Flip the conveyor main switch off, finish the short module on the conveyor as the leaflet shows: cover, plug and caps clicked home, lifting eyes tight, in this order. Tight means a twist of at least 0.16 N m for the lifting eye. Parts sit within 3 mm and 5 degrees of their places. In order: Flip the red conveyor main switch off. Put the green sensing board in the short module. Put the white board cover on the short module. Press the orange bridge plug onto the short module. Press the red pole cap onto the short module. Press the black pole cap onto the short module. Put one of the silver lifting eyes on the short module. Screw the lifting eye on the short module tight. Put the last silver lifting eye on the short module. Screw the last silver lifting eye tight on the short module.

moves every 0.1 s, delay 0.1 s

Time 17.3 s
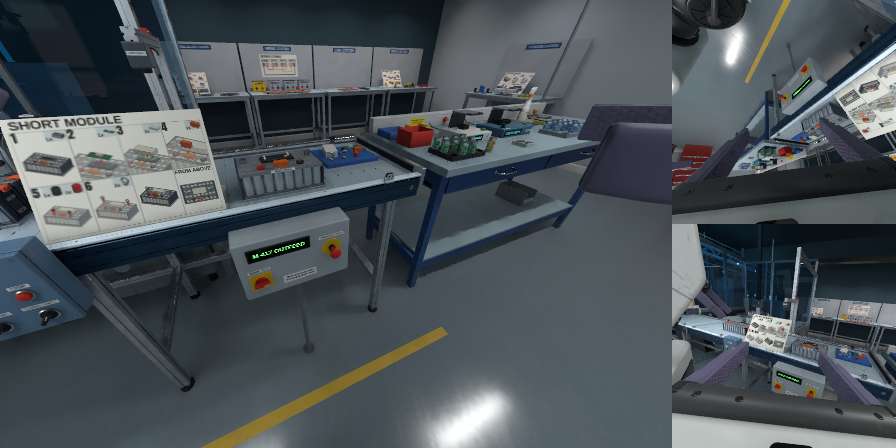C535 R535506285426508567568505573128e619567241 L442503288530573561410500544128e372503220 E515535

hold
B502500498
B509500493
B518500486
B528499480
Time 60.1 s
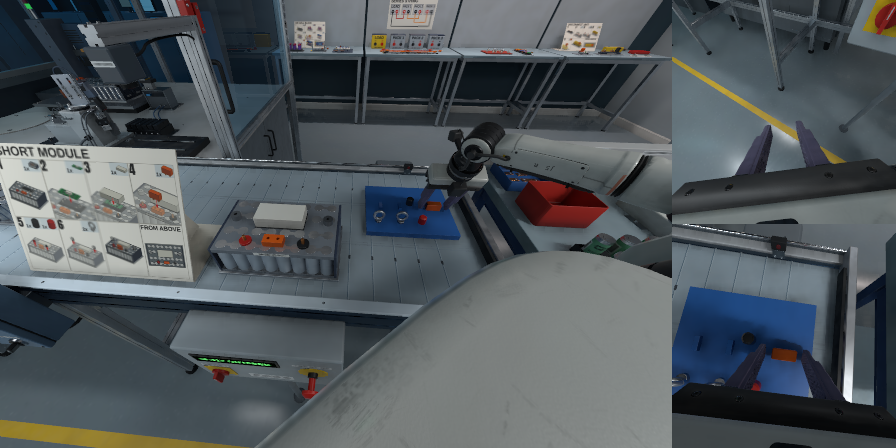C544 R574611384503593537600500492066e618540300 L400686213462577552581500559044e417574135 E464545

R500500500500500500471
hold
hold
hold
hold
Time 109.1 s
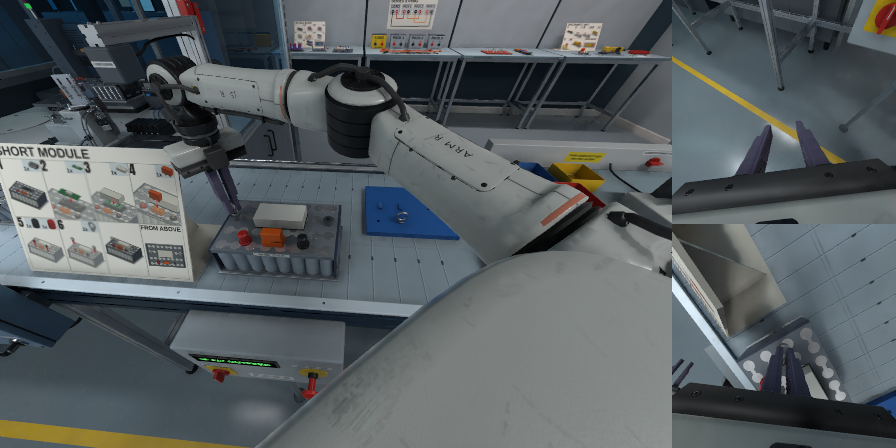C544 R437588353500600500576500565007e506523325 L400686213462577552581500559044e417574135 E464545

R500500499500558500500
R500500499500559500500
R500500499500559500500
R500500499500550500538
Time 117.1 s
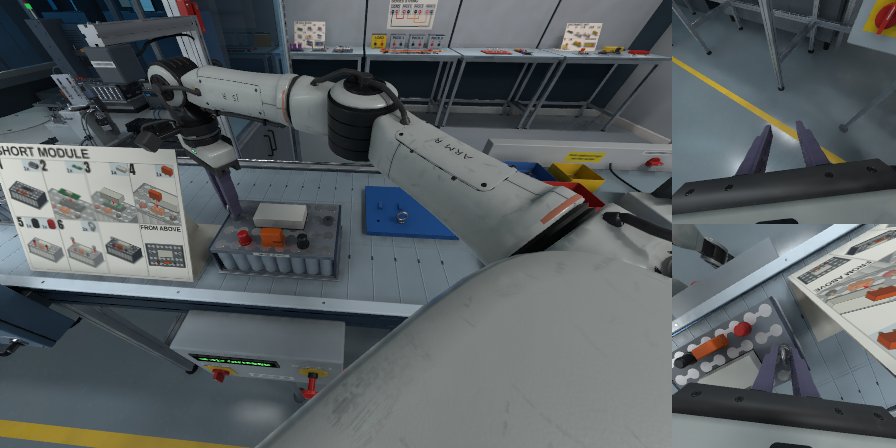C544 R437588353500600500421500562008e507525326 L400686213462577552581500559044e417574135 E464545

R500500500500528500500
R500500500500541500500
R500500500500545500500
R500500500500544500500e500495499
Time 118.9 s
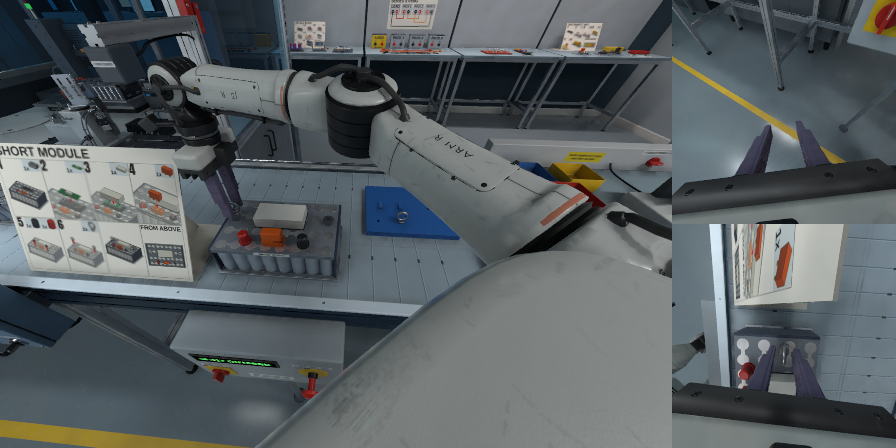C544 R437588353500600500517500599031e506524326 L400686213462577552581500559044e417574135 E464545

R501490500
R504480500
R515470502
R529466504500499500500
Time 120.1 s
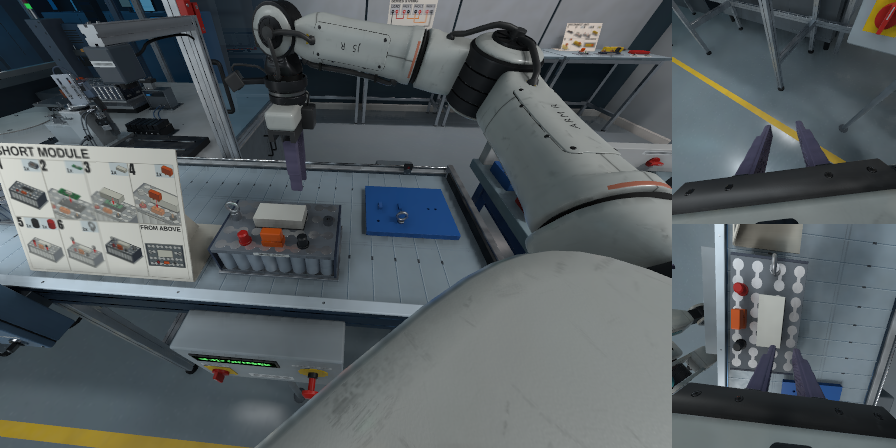C544 R484574360499600501511499599031e559518338 L400686213462577552581500559044e417574135 E464545

R557514509499498499500
R557516508e547510489
R557517508500499499500e547511485
R556517508500498499500e543512483
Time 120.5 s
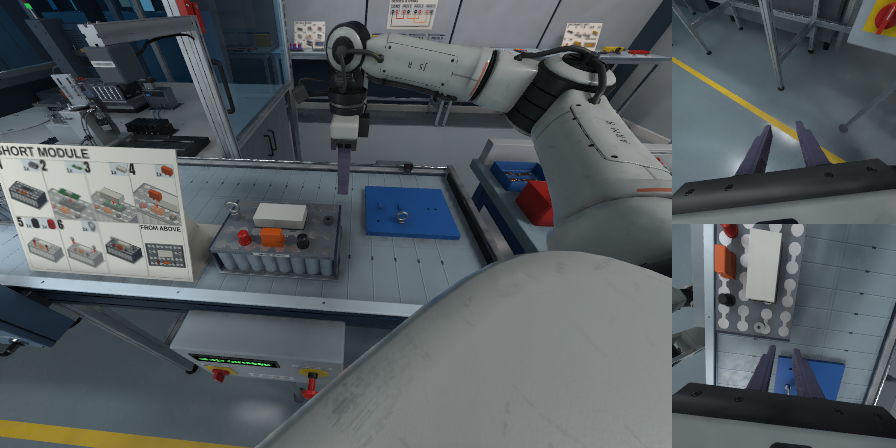C544 R507580363500600500509500600031e576522334 L400686213462577552581500559044e417574135 E464545

R555519508
R554520508500499500500
R551522507
R545523506499499499500
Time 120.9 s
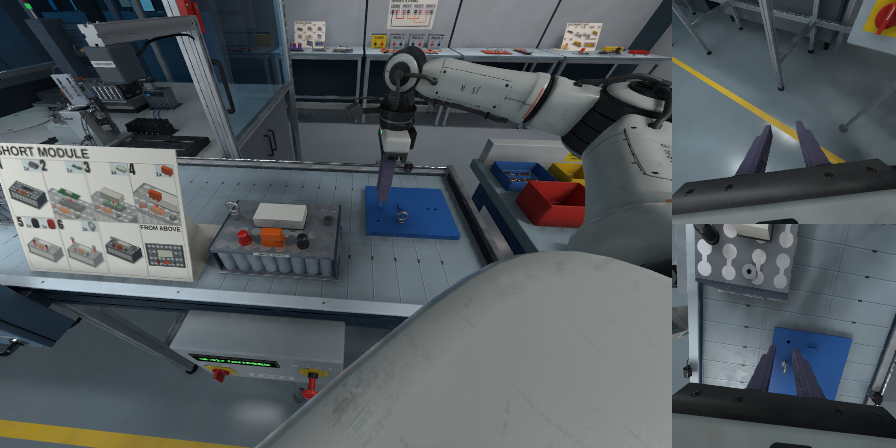C544 R534589367499600501506499600031e598529323 L400686213462577552581500559044e417574135 E464545

R532520505
R519517503
R508510501
R502504500
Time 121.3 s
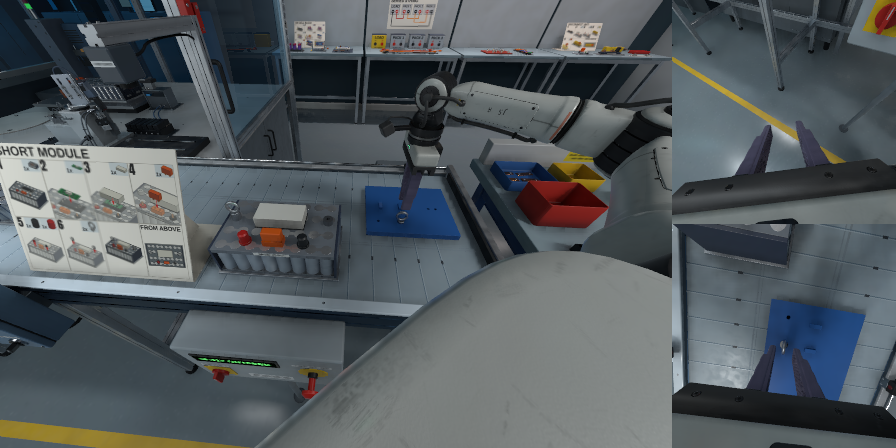C544 R546597369500600500505500600031e602532320 L400686213462577552581500559044e417574135 E464545

R500501500
hold
hold
R499507500500501500500
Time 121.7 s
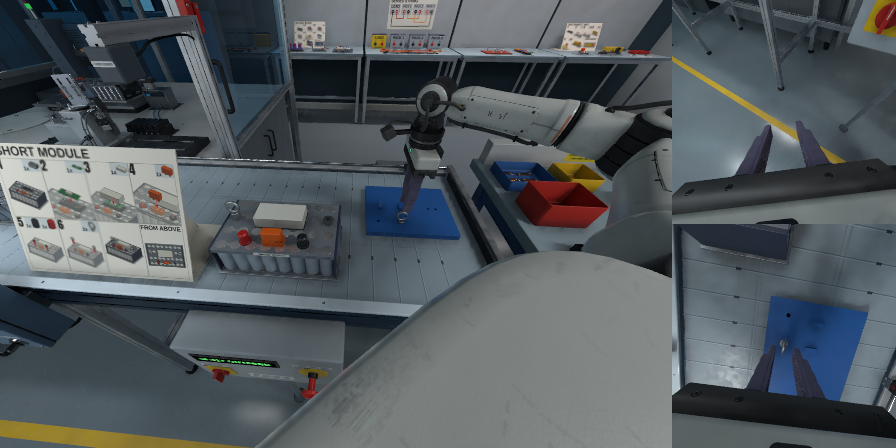C544 R547598369500600500506500600031e603532319 L400686213462577552581500559044e417574135 E464545

R499515500
R500521500501501500500
R500524499
R500520499
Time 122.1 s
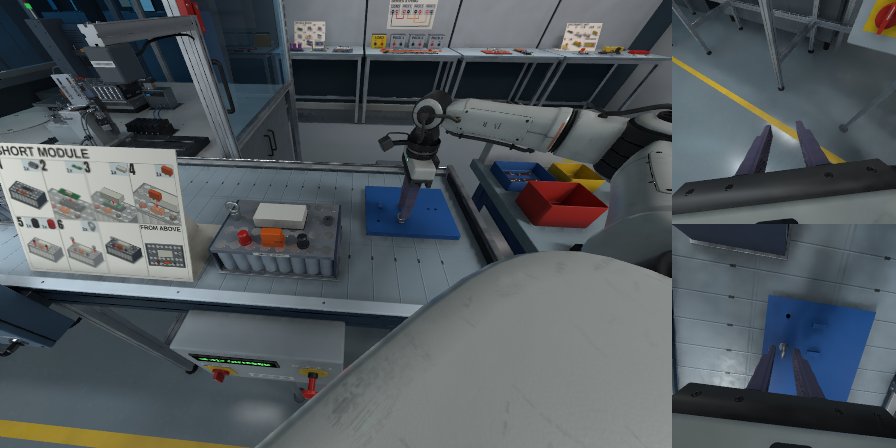C544 R546605369500600500507500600031e603533319 L400686213462577552581500559044e417574135 E464545

R500514500
R500507500
R500502500
hold
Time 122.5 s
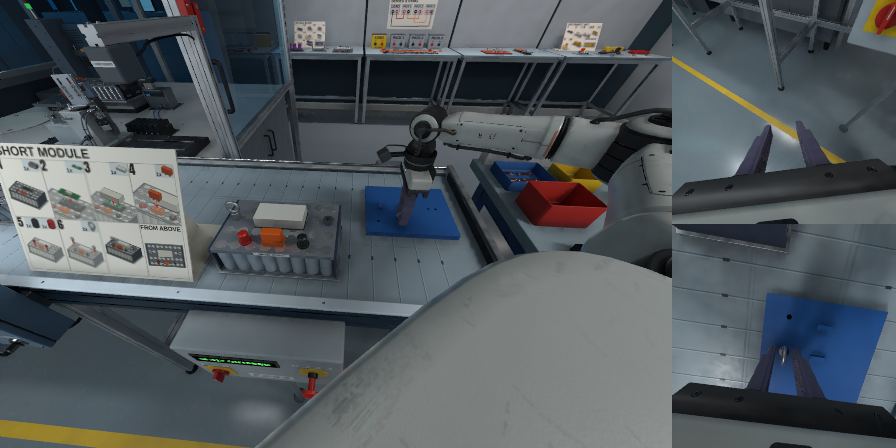C544 R546611369500600501507499600031e603534320 L400686213462577552581500559044e417574135 E464545

R500500500500500500469
hold
hold
hold
hold
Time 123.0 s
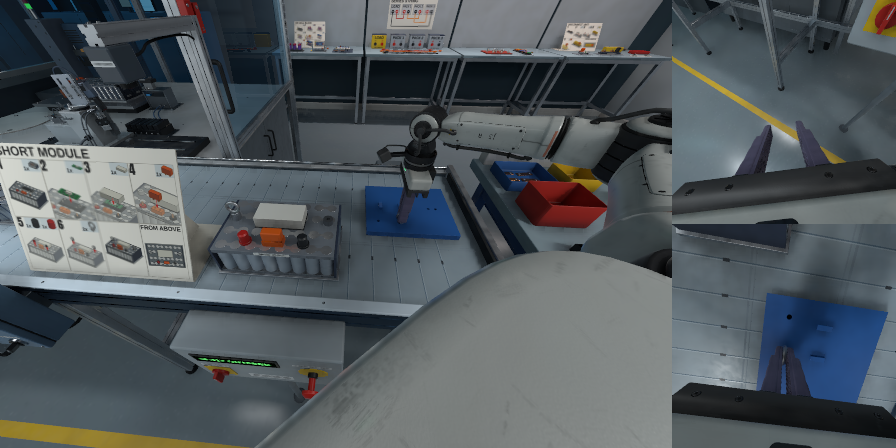C544 R546611369500600500507500600007e603534320 L400686213462577552581500559044e417574135 E464545

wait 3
R497490499
R491479497
R476471491
R461468485e482489514
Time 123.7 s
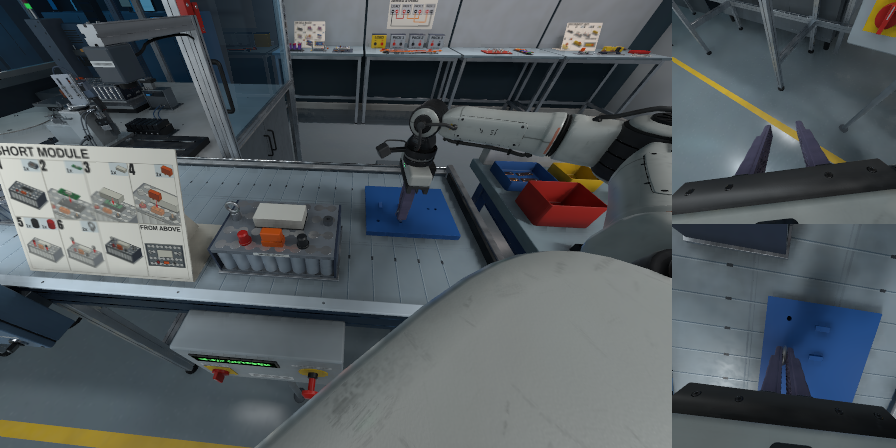C544 R544606368500600501507499600007e602533320 L400686213462577552581500559044e417574135 E464545

R452467482e474484519
R449468481e470485520
R447469480e466486520
R446471479499501501500e461483519
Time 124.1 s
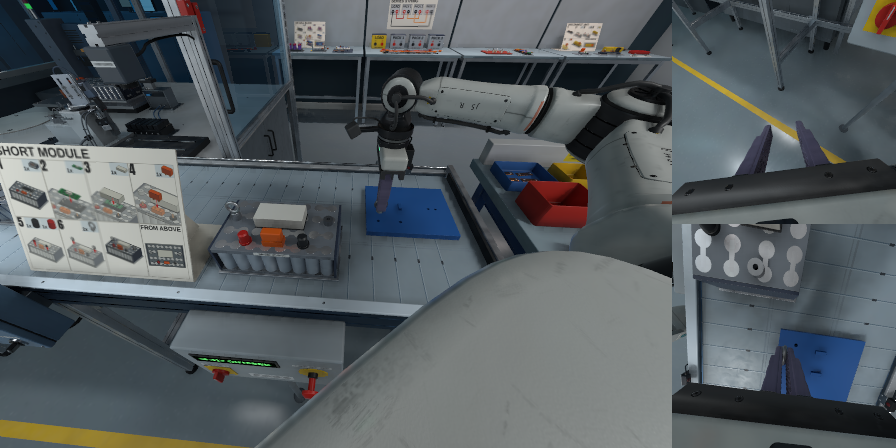C544 R525592361501600501507499600007e592528327 L400686213462577552581500559044e417574135 E464545

R446474479
R449479481
R460489485500500500500
R472500489
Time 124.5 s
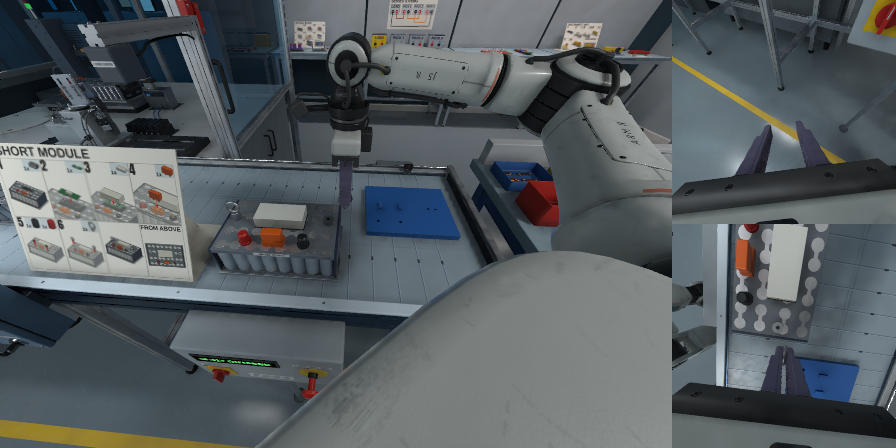C544 R499580351501600500508500600007e570520336 L400686213462577552581500559044e417574135 E464545

R486508495
R496510499
R500509500
R501508500
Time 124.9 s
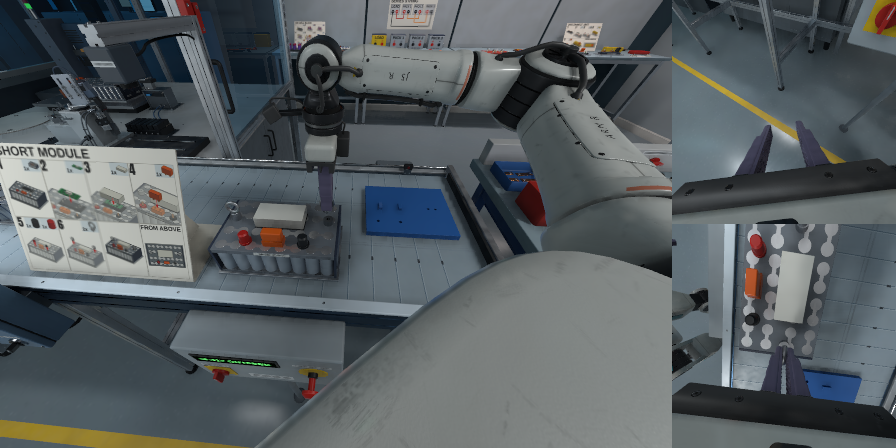C544 R494582349501600500508500600007e567520337 L400686213462577552581500559044e417574135 E464545

R500506500
R500503500
R500502500
hold
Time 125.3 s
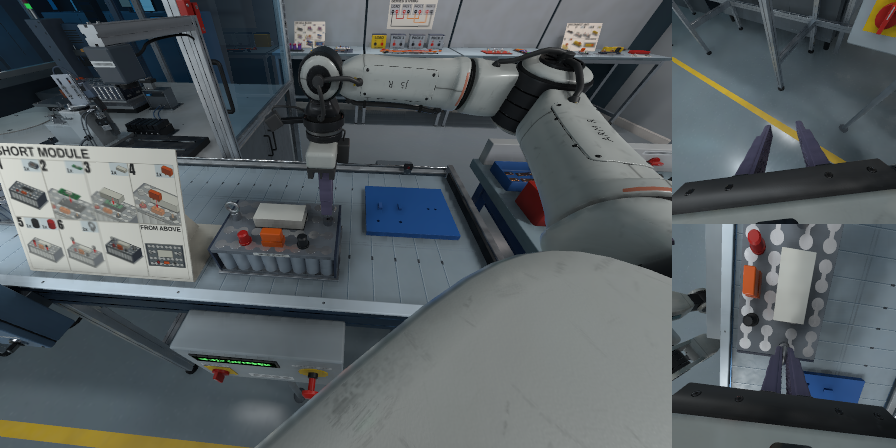C544 R494585349500600500508500600007e568522337 L400686213462577552581500559044e417574135 E464545

hold
hold
R500501500
R501503500
R501505500
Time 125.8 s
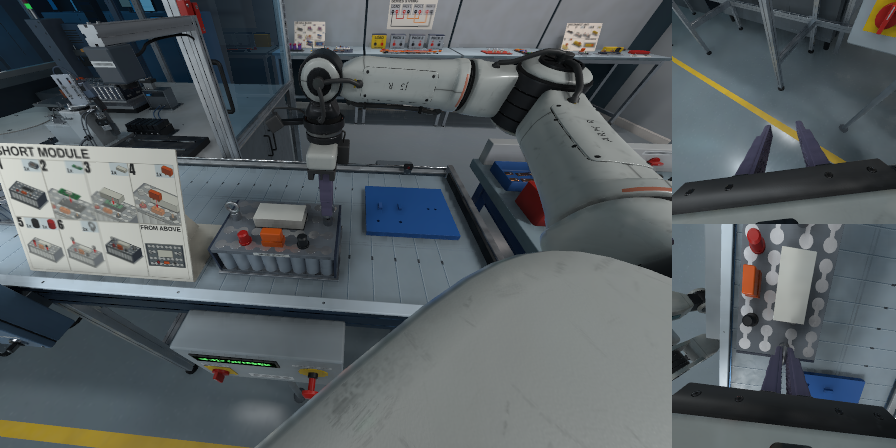C544 R494586349500600500508500600007e568522337 L400686213462577552581500559044e417574135 E464545

R501505500
R500504500
R500502500
hold
hold
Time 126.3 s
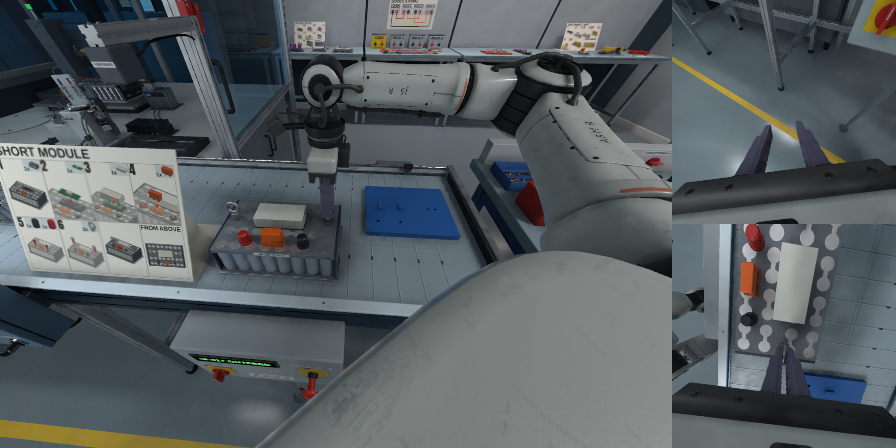C544 R494587349500600500508500600007e568523337 L400686213462577552581500559044e417574135 E464545

R500502500500523500500
R500502500500546500500e501496499
R500502500500554500500
R500502500500555500500
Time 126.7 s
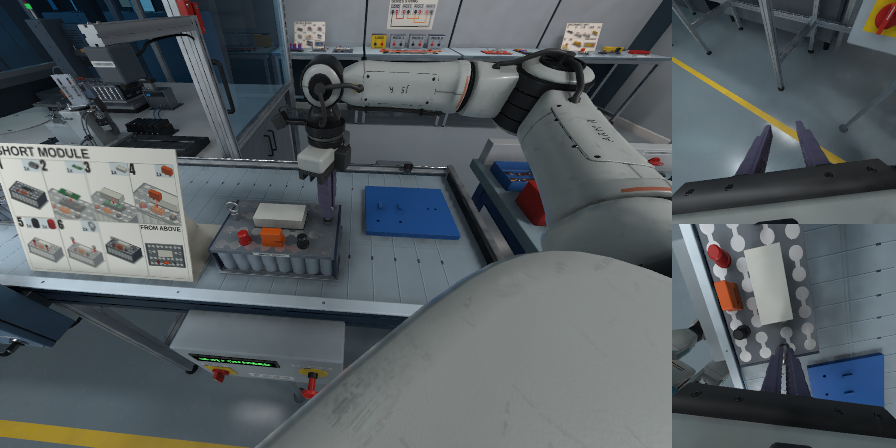C544 R494587349500600500550500587007e568522337 L400686213462577552581500559044e417574135 E464545

R500502500500555500500
R500502500500555500500
R500502500500555500500e501495499
R500502500500555500500
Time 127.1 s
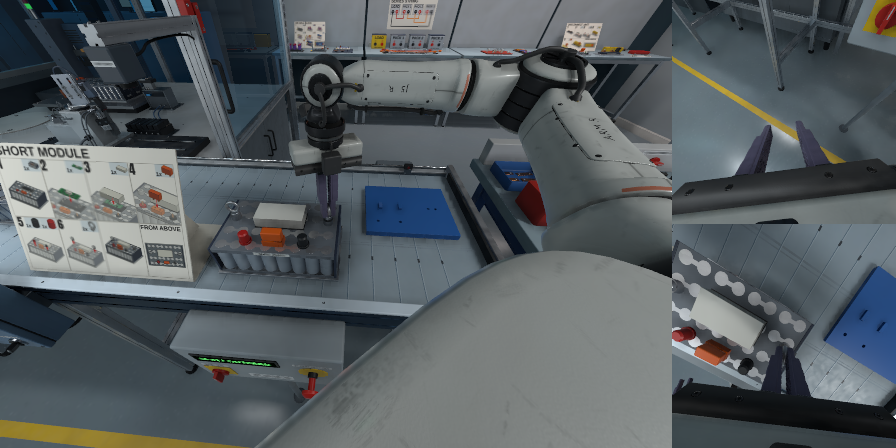C544 R494587349500600500598500521007e568521337 L400686213462577552581500559044e417574135 E464545

R500502500500556500500
R501502500500548500539
R501502500500507500500
R501502500500464500500
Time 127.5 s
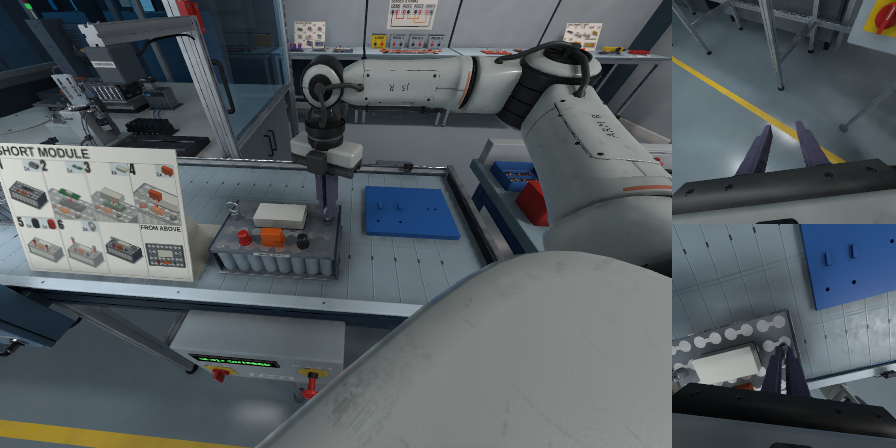C544 R494587349500600500589500454009e568520336 L400686213462577552581500559044e417574135 E464545

R500500500500445500500e500500500
R500499500500442500500
R499499500500442500500
R500500500500442500500
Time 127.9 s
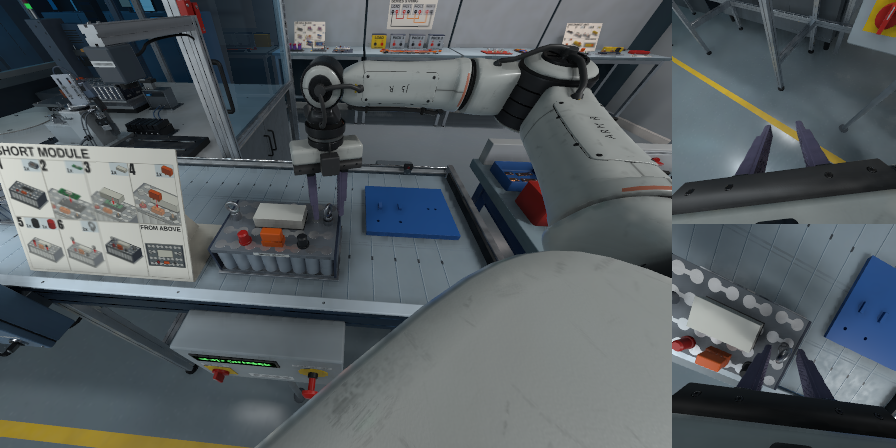C544 R494588349501600500595500533046e568520337 L400686213462577552581500559044e417574135 E464545

R500500500500441500500
R500499500500441500500e501501500
R500500500500442500500
R500500500500442500500
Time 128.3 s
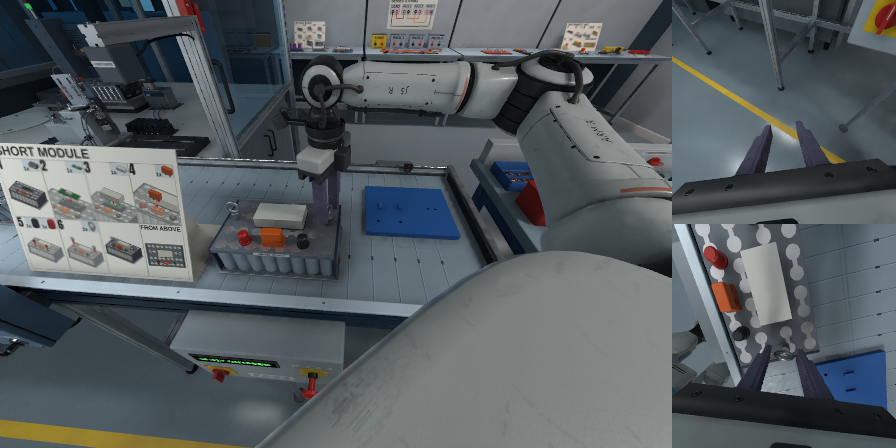C544 R494587349501600500523500597046e568522337 L400686213462577552581500559044e417574135 E464545

R500500500500441500500
R500500500500441500461e500500500
R500500500500442500500
R500499500500450500500
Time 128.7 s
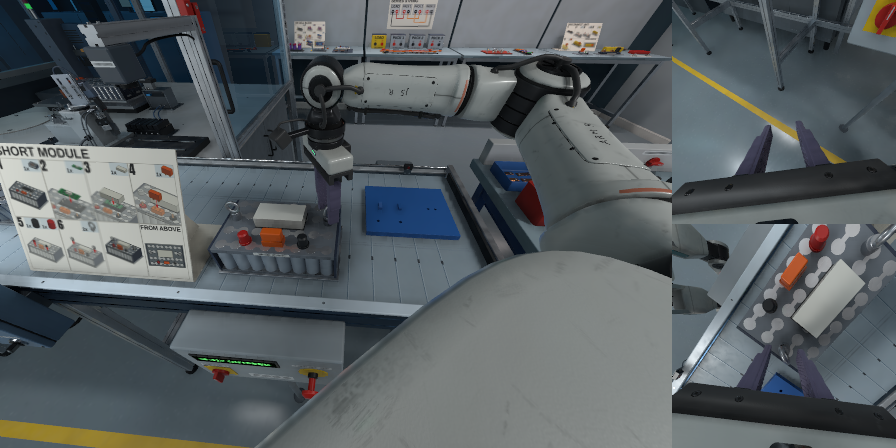C544 R494588349500600500447500585046e568523337 L400686213462577552581500559044e417574135 E464545

R500500501500491500500
R500500500500536500500
R500500500500556500500e501495499
R500500500500558500500
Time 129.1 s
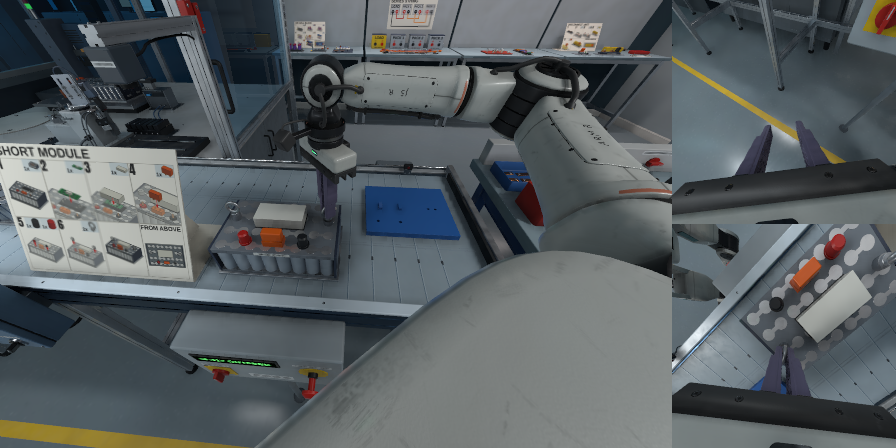C544 R494587349500600500453500588008e568524337 L400686213462577552581500559044e417574135 E464545

R500500500500558500500
R500500500500559500500
R500500500500559500500e502496499
R500500500500559500500
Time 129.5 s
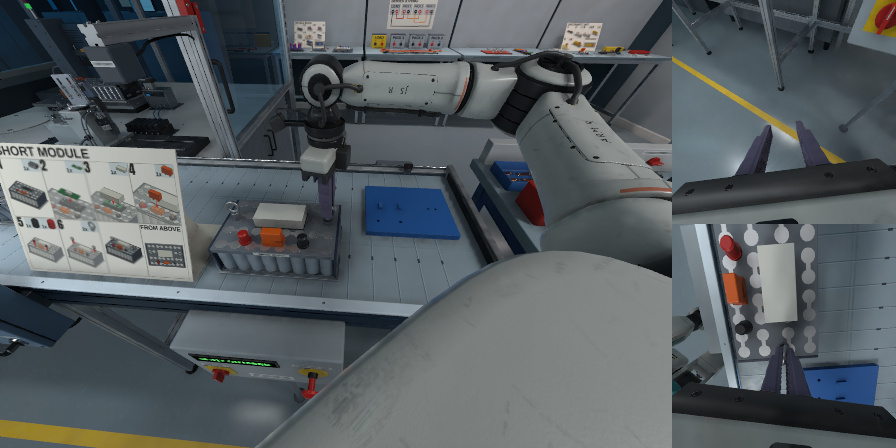C544 R494587349501600500540500592008e568522337 L400686213462577552581500559044e417574135 E464545

R500500500500559500500
R500500500500558500500
R500500500500558500500e501495499
R500500500500559500500
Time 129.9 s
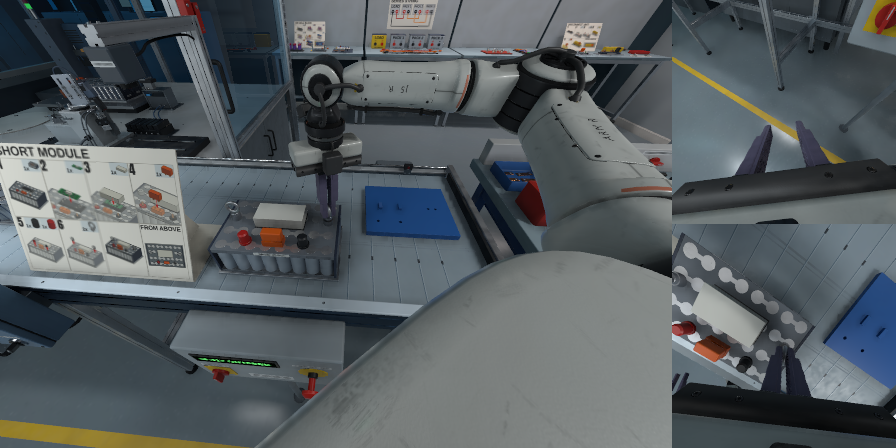C544 R494587349500600500599500515008e568520337 L400686213462577552581500559044e417574135 E464545

R500500500500559500500
R500500500500550500538
R500500500500509500500
R500500500500465500500e500500500
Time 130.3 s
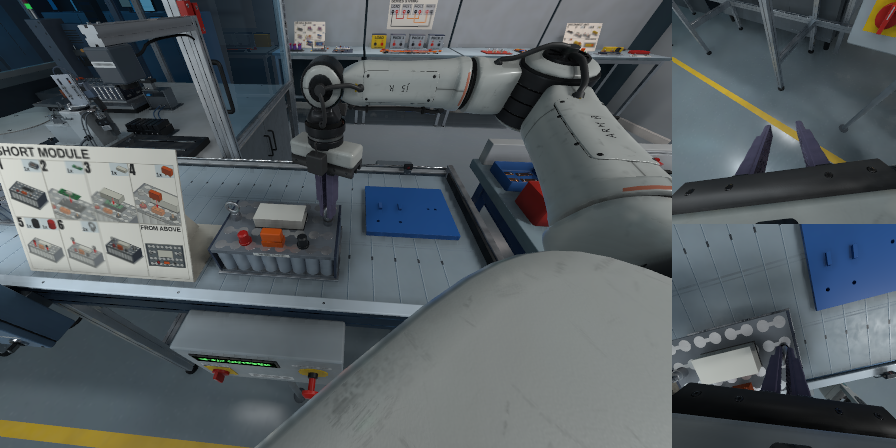C544 R494588349500600500591500459008e568520336 L400686213462577552581500559044e417574135 E464545

R500500500500445500500
R500500500500441500500
R500500500500441500500
R501501500500442500500e501501500
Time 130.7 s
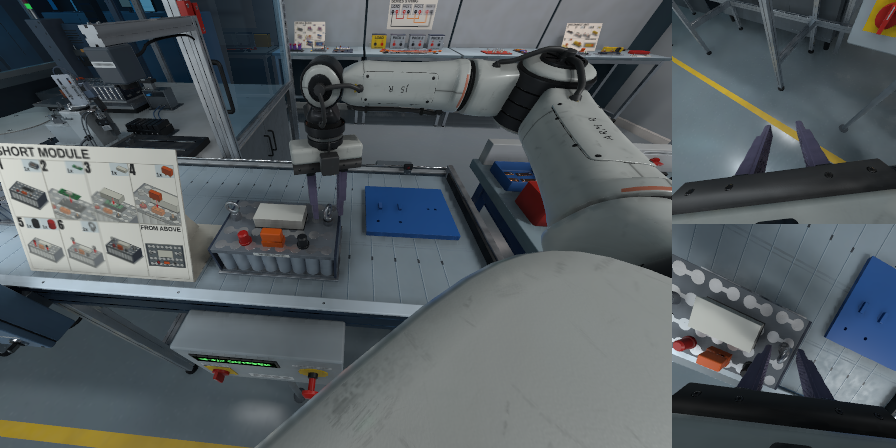C544 R494588349500600500594500533046e568521337 L400686213462577552581500559044e417574135 E464545

R500500500500442500500
R500500500500445500500
R500500500500466500500
R500500500500489500500
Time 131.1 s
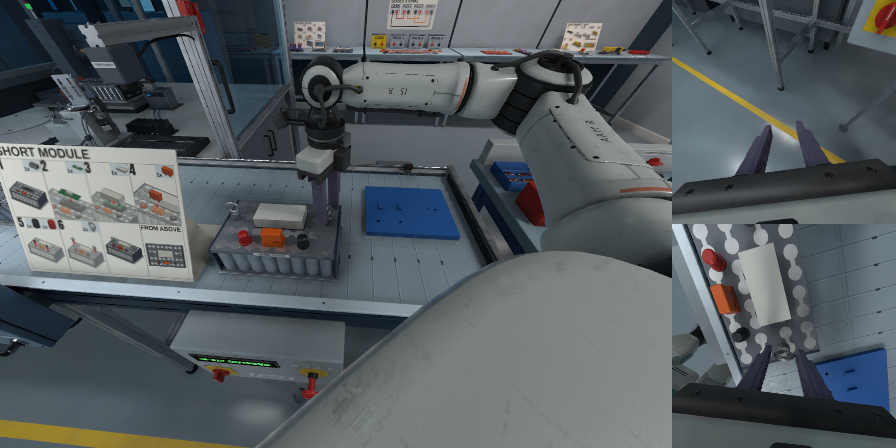C544 R494588349501600500538500593046e568522337 L400686213462577552581500559044e417574135 E464545

hold
R500500500500500500500
hold
R500500500500496500500
R500500500500475500500
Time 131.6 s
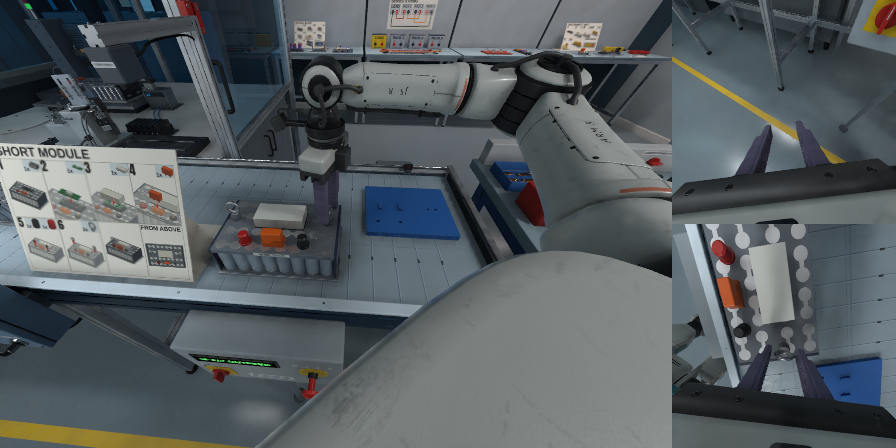C544 R494588349501600500536500593046e568522337 L400686213462577552581500559044e417574135 E464545

R500500500500453500500
R500500500500444500500e500501500
R500500500500442500462
R500500500500441500500
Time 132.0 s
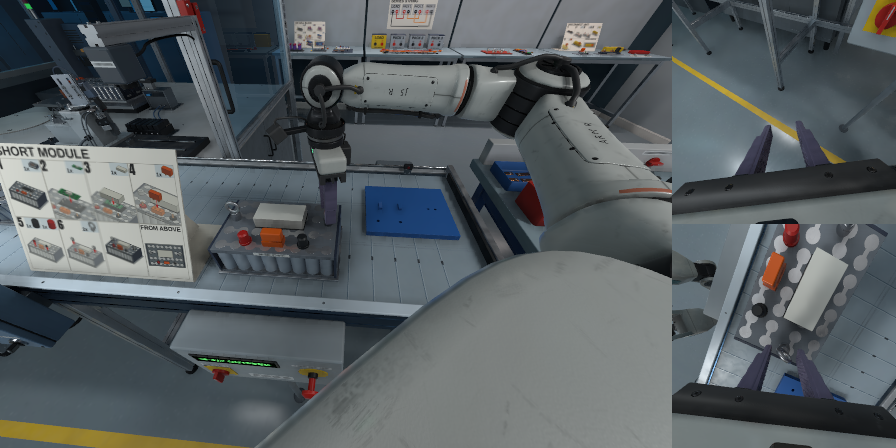C544 R494587349500600500467500595046e568523337 L400686213462577552581500559044e417574135 E464545

R500500500500450500500
R500500500500492500500e499498500
R500500500500536500500
R501500500500555500500
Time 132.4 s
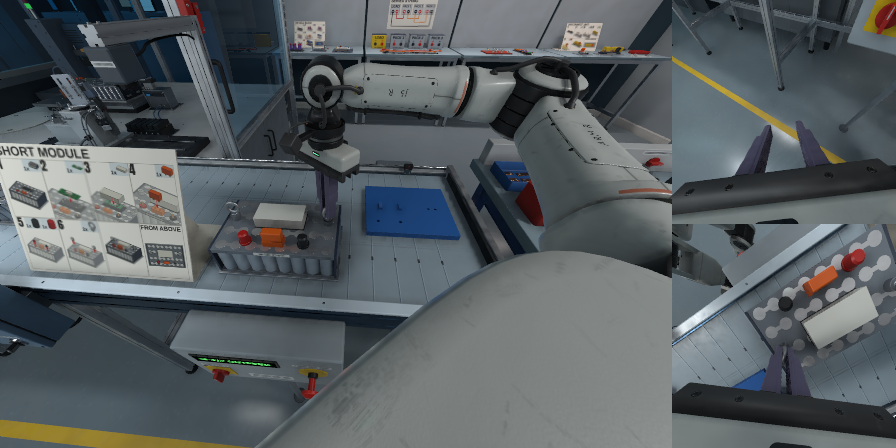C544 R494588349500600500444500583008e568523337 L400686213462577552581500559044e417574135 E464545

R501500500500558500500e501496499
R501500500500559500497
R501500500500559500507
R501500500500558500500
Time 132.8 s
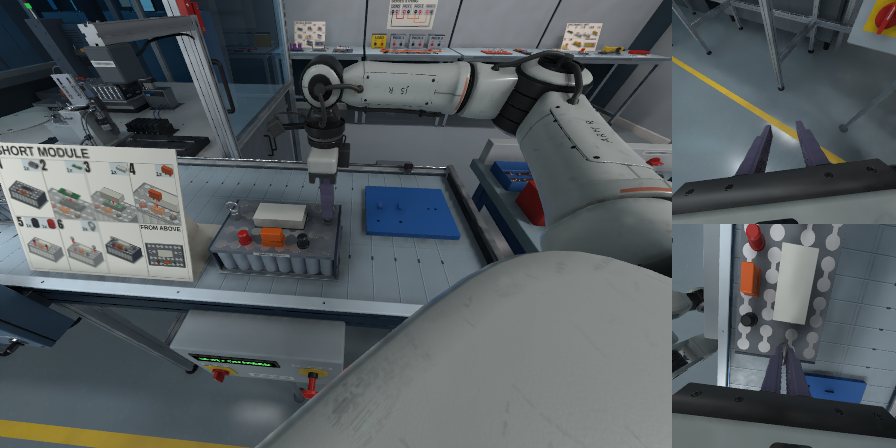C544 R494587349500600500519500598008e568522337 L400686213462577552581500559044e417574135 E464545

R501500500500558500500e502496499
R501500500500559500500
R500500500500559500500
R500500499500559500500
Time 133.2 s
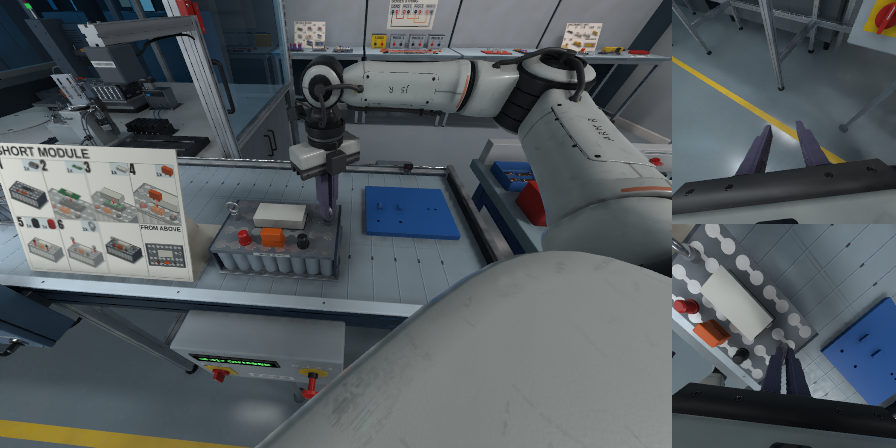C544 R494588349500600500593500537008e568521337 L400686213462577552581500559044e417574135 E464545

R500500499500558500500e501495499
R500500499500558500500
R500500499500551500538
R500500499500509500500
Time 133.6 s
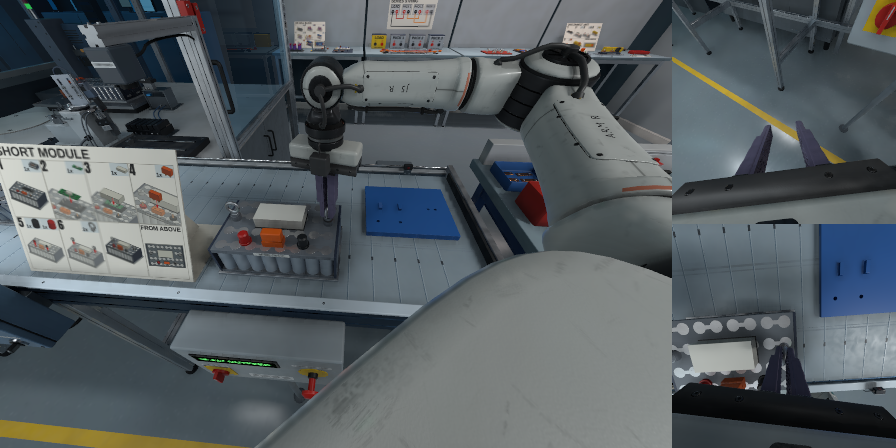C544 R494588349500600500589500454029e568520336 L400686213462577552581500559044e417574135 E464545

R500500501500464500500
R500500501500445500500e500501500
R500500500500442500500
R500500499500441500500
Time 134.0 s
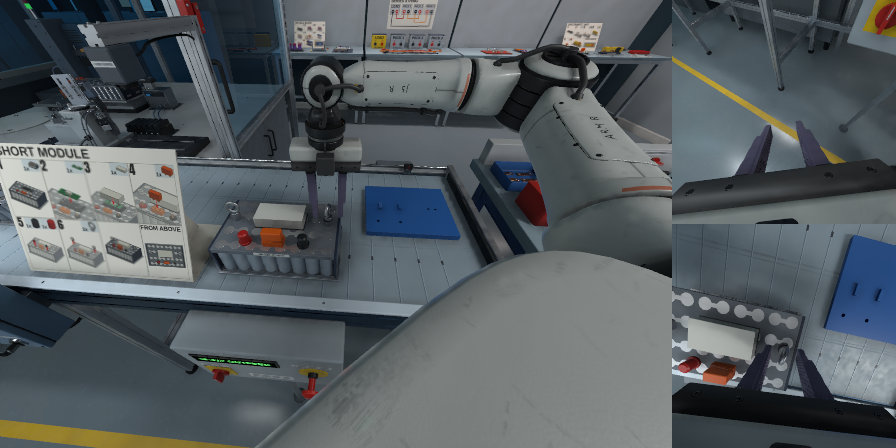C544 R494587349500600500598500522046e568521337 L400686213462577552581500559044e417574135 E464545

R500500500500441500500
R500500501500442500500e501501500
R500500501500442500500
R500500500500441500500
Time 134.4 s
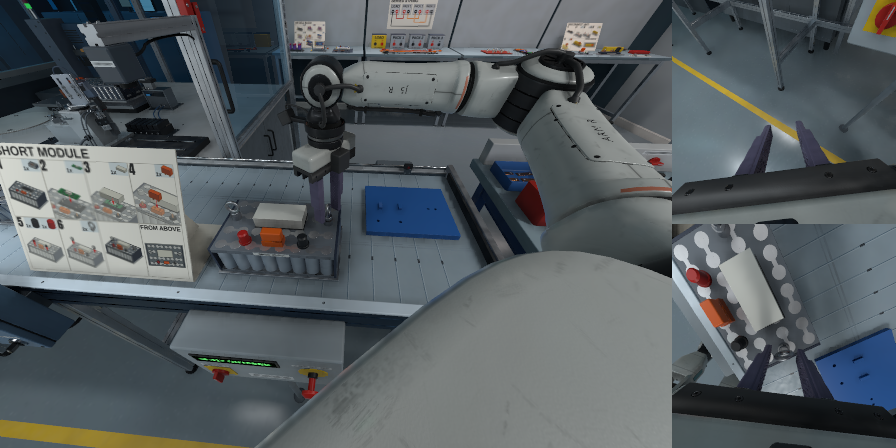C544 R494587349501600500554500584046e568522337 L400686213462577552581500559044e417574135 E464545

R500500500500441500500
R500500500500442500500e501501500
R500500500500442500462
R500500500500442500500
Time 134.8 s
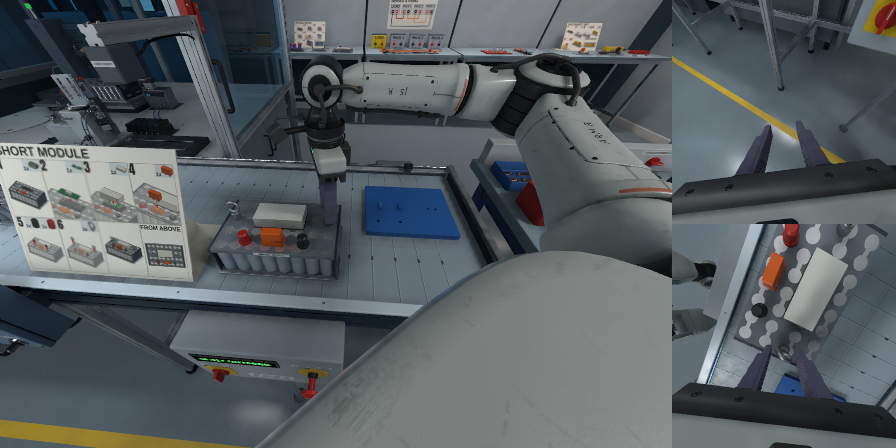C544 R494587349500600500467500595046e568523337 L400686213462577552581500559044e417574135 E464545

R500501500500450500500
R500500500500491500500e500499500
R501500500500535500500
R500500500500555500500
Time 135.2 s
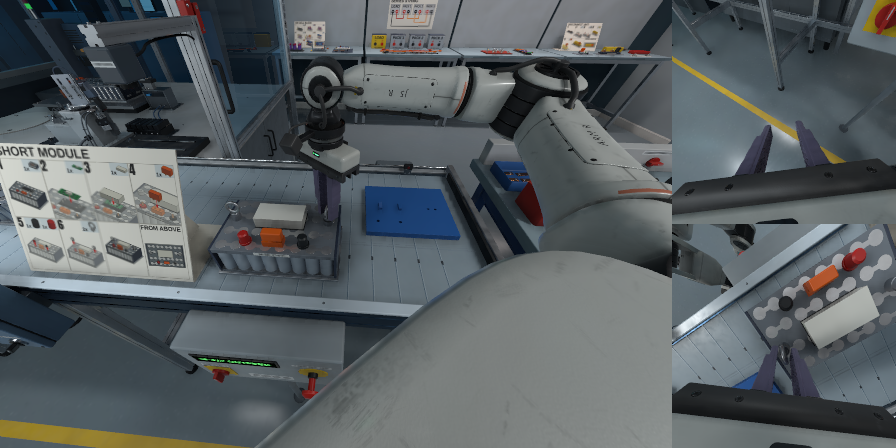C544 R494588349500600500443500582008e568524337 L400686213462577552581500559044e417574135 E464545

R500500500500559500500e501495499
R500500500500559500500
R500500500500559500497
R500500500500559500507
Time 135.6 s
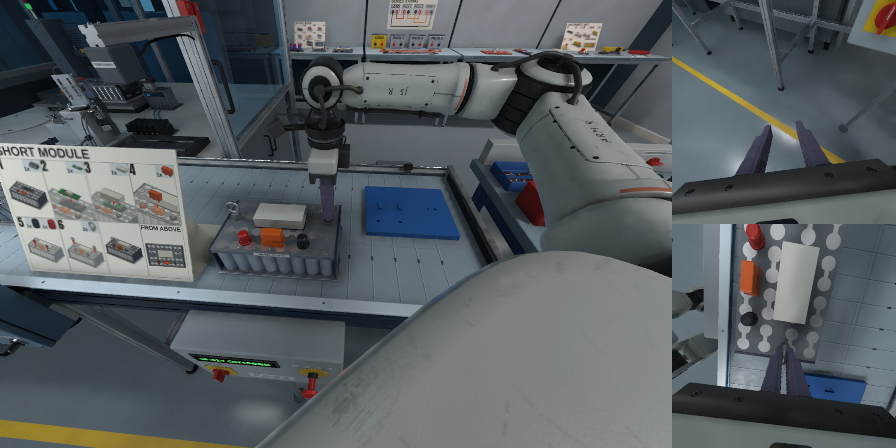C544 R494588349501600500530500596008e568522337 L400686213462577552581500559044e417574135 E464545

R500500500500558500500
R500500500500558500500e501495499
R500500500500559500500
R500500500500559500500
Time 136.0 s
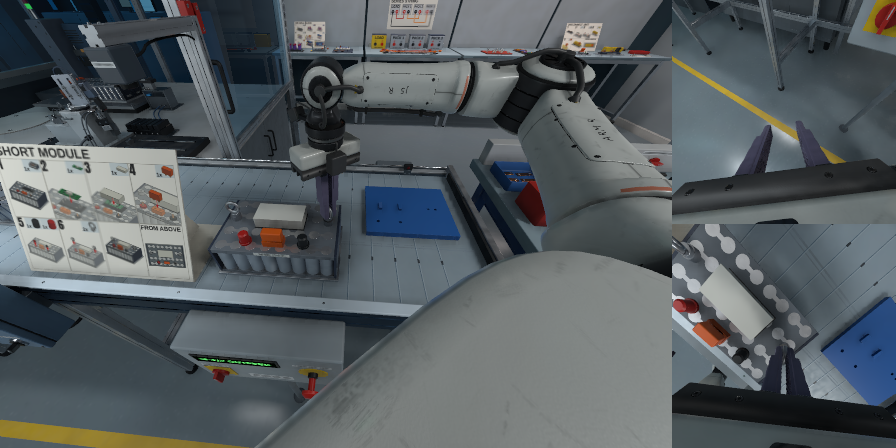C544 R494588349500600500588500547007e568521337 L400686213462577552581500559044e417574135 E464545

R500500500500558500500
R500500500500558500500e501496499
R500500500500555500500
R500500500500534500500
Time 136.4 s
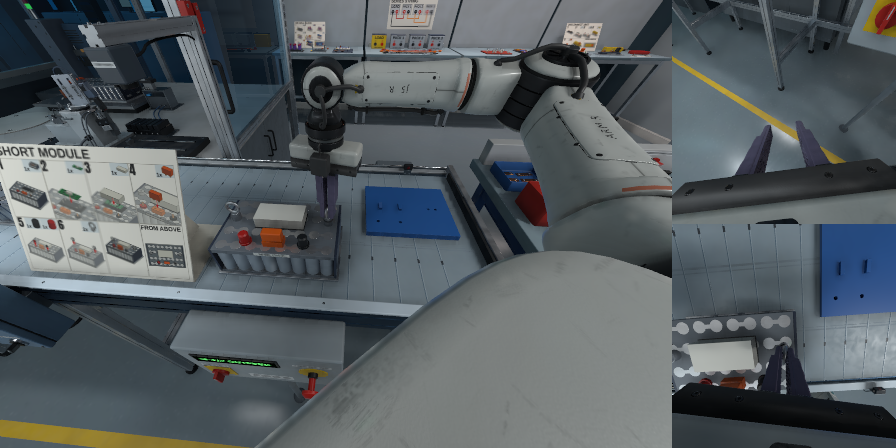C544 R494588349500600500592500461008e568520336 L400686213462577552581500559044e417574135 E464545

R500500500500512500500
hold
hold
R501500500500475500538
